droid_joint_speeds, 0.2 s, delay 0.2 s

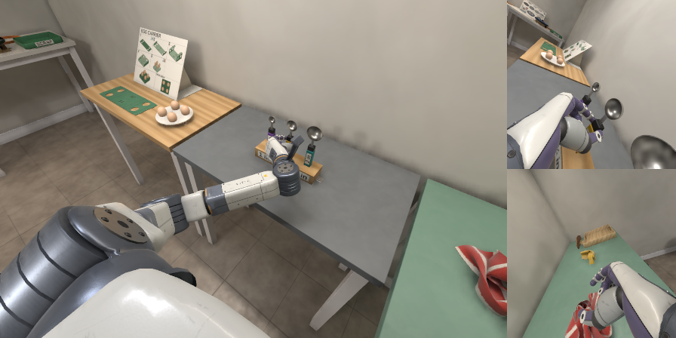R joints 118 43 -134 130 -129 112 31, 510 -334 232, 81 -26 -53, -30 -95 1, 32, tips 15 14 124, 15 79 126, 7 44 74, -10 40 66, -21 40 60. L joints 25 36 -37 99 -33 -78 156, 659 355 115, 95 6 -30, 4 -100 -5, 7, tips 20 -31 124, 17 -61 126, 6 -45 63, -10 -42 56, -22 -41 51. Torso joints 692. Base. Head 40 45. Camera 112 52 586, 54 46 -71, 65 -76 0

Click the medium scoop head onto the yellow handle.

[0.00, 0.00, 0.00, 0.00, 0.00, 0.00, 0.00, 0.66, 0.000, 0.000, 0.000, 0.000, 0.000, 0.000, 0.000, 0.000, 0.000, 0.000, 0.000, 0.000, 0.000, 0.000, 0.000, 0.00, 0.01, 0.01, 0.01, 0.02, 0.01, -0.01, 1.00, 0.005, 0.002, -0.004, 0.000, 0.000, 0.000, 0.000, 0.000, 0.000, 0.000, 0.000, 0.000, 0.000, 0.000, 0.000, 0.000, 0.000, 0.000, 0.00, 0.00, 0.00]
